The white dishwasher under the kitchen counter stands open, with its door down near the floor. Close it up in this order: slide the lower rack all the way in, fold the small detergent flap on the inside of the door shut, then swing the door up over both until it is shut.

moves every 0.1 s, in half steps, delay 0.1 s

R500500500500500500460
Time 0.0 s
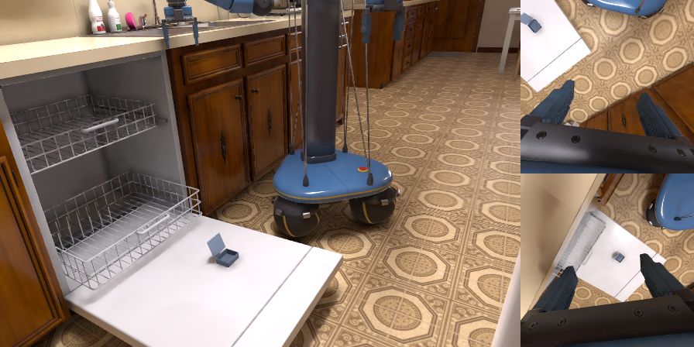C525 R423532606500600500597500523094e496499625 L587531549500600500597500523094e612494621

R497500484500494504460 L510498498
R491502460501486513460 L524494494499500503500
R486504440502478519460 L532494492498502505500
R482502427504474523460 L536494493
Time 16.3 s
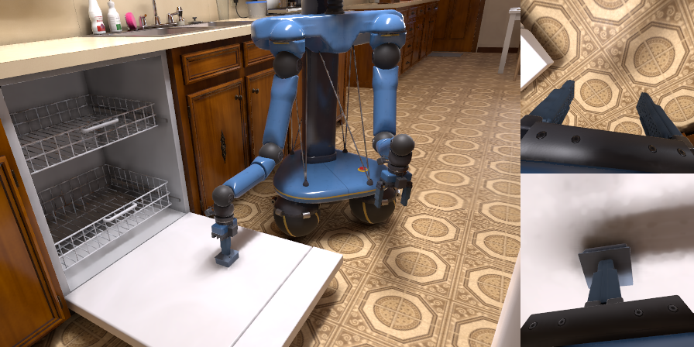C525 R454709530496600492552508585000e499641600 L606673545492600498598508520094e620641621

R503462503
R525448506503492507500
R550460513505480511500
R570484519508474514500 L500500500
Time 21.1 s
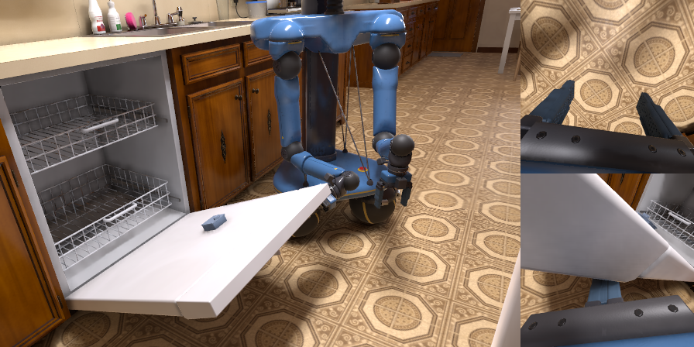C525 R521671539414528457449459575000e522648627 L606674545492600498598508520094e620641621

R444400532493512514500
R442402533493514514500
R442404533495514513500
R439406534494514511500
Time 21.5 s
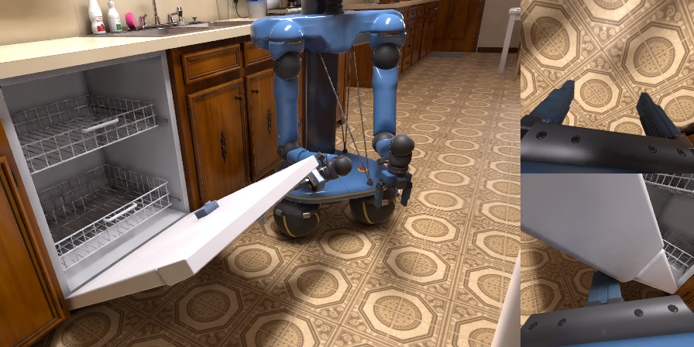C525 R510649545408517464460458582000e519648632 L606674545492600498598508520094e620642621

R435408536494516511500
R429412538497518512500
R426416540497518512500
R423420543496518511500 L500498500
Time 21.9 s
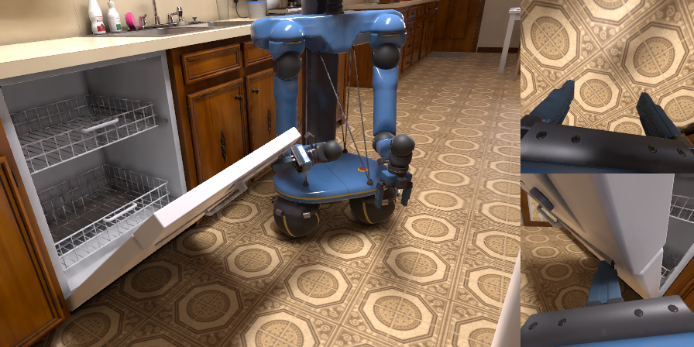C525 R498629553404508474473458587000e517648635 L606674545492600498598508520094e620641621

R421424544496518511500
R419428545496520511500
R419430545499520512500
R418434546499518512500
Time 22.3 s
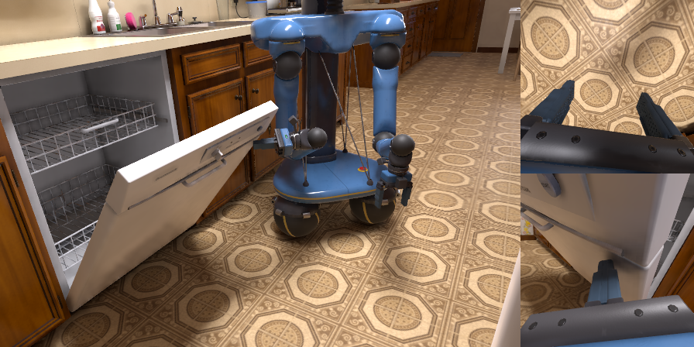C525 R482612562401499486488459590000e517648638 L606673545492600498598508520094e620641621

R417436548498516510500 L498500501
R415442549498518510500
R415446549498518510500
R416448551498518510500
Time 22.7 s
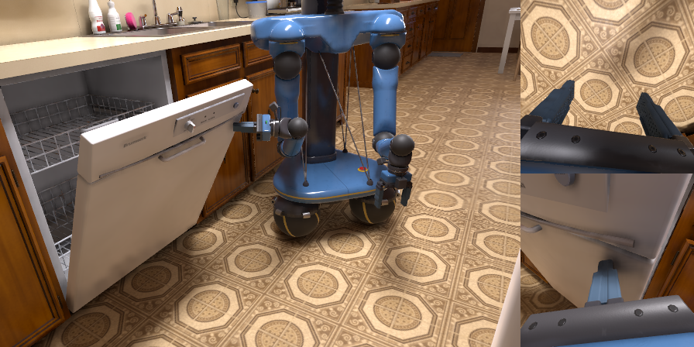C525 R464598572400491500503460591000e519648638 L606674545492600498598508520094e620642621

R414452552498518510500
R413458550497516508500
R413462550497514508500
R414466552498510505500
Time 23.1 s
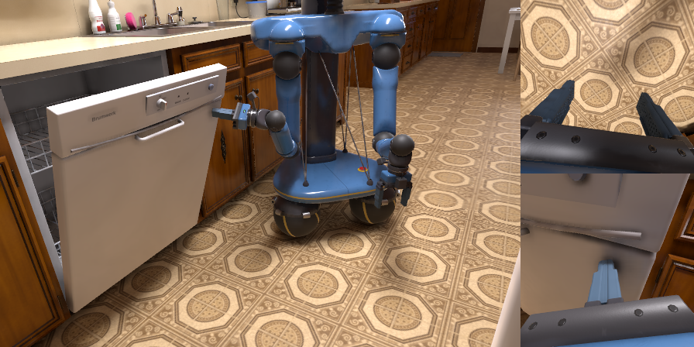C525 R445587583402484513518462591000e520648634 L606674545492600498598508520094e620642621

R412470553499508503500
R416474551499506503500
R420478547499506503500
R430484540
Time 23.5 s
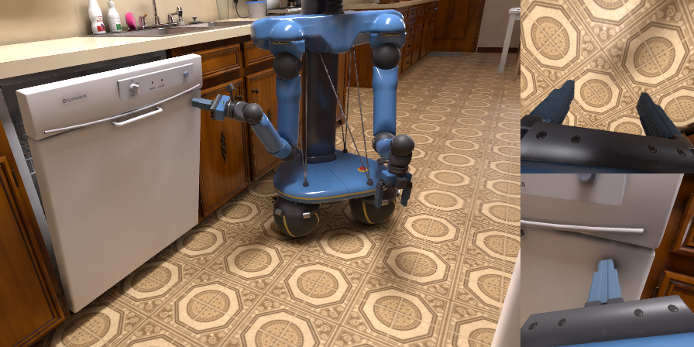C525 R426580595404481520525464590000e517648627 L606674545492600498598508520094e620642621

R442488533498502501500
R455492527498502501500
R463494521
R465496520500502500500
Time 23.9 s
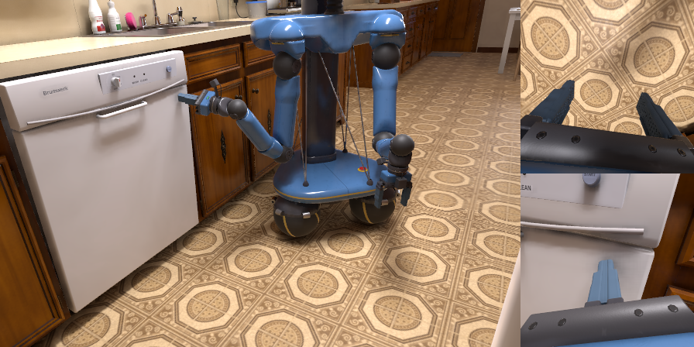C525 R412577603404480522528465589000e511648624 L606674545492600498598508520094e620642621

R464494523
R462496523501502502500 L500498500
R459496525 L498496501
R466496522 L496496500
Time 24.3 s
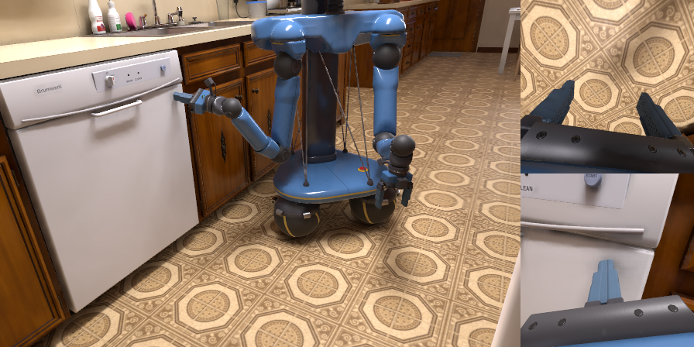C525 R408577606405480523529465589000e508647623 L607674545492600498598508520094e620642621

R476498515
R496502502500500500510 L501498502
R496502502500500500505
R496502502 L504498500
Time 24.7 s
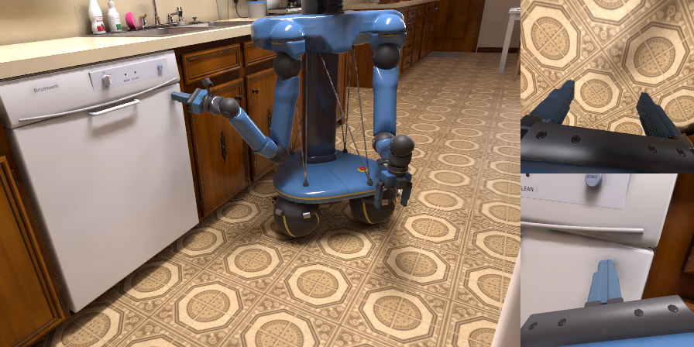C525 R406577607405480523529465589000e507647623 L606674544492600498598508520094e620641620

hold
L500496500
R500498509 L501498502
R498502501
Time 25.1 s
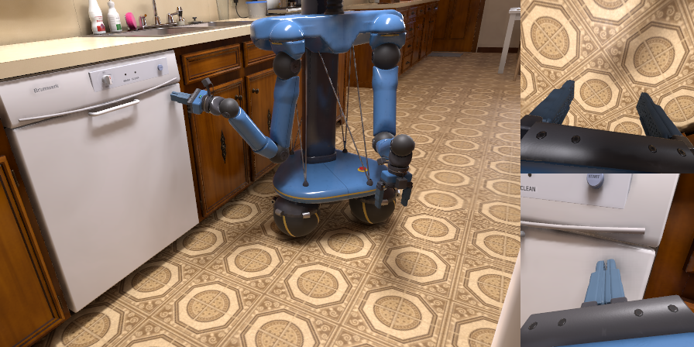C525 R406577607405480523529465589000e507647623 L606673544492600498598508520094e620641620

R500500500 L498498501
R508500494 L500498500
R529500481
R549500467500502500540 L500500500
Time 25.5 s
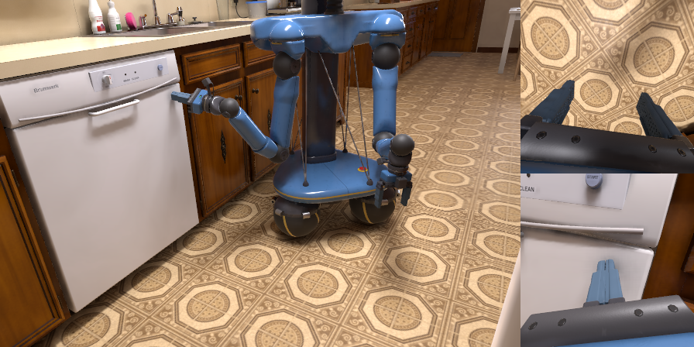C525 R406577607405480523529465589000e507647623 L606673545492600498598508520094e620642621

R566502457500502500540
R577506452500500500540
R577508452500500500540
R572506455500500500540
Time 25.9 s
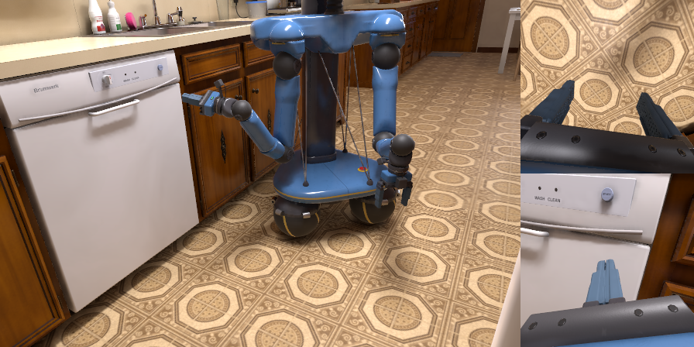C525 R420577598405480524529465589007e513648623 L607673545492600498598508520094e620642621

R558506463500500500540
R541504475498500501540
R519502489500500500540
R504500498500500500536
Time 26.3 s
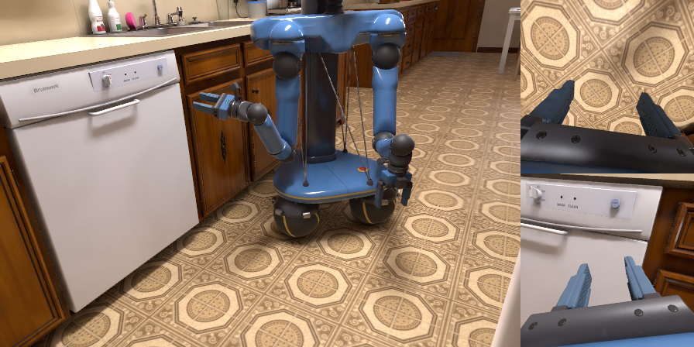C525 R433579590405480524530465589059e516648624 L606673545492600498598508520094e620642621

R500498500
hold
hold
hold
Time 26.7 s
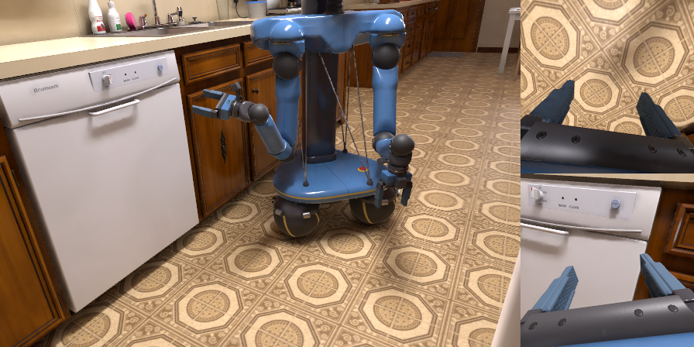C525 R434579589405480524530465589094e516648624 L606673545492600498598508520094e620642621

hold
hold
hold
hold
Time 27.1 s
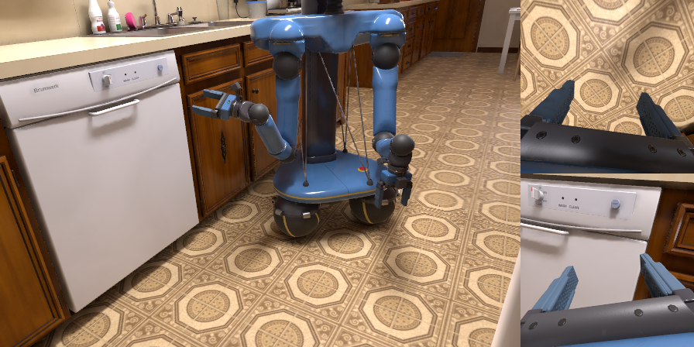C525 R434579589405480524530465589094e516648624 L606673545492600498598508520094e620642621

hold
hold
hold
hold
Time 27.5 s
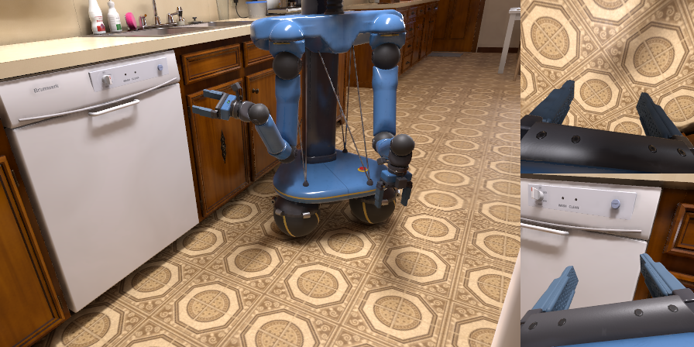C525 R434579589405480524530465589094e516648624 L606673545492600498598508520094e620642621

done
